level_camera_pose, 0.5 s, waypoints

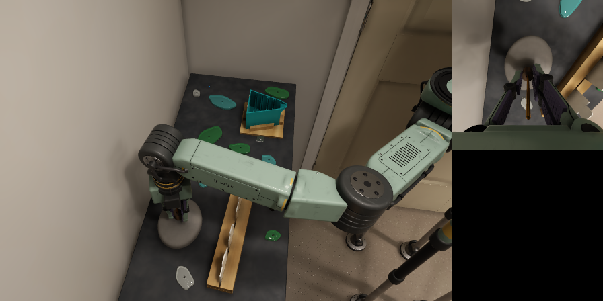R -116 763 393, 0 100 -1, 99 0 17, 19. Camera 840, 0 80 60, 100 0 0
R471691348500600499599500517019

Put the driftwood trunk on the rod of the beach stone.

R471694348500600500599500517016
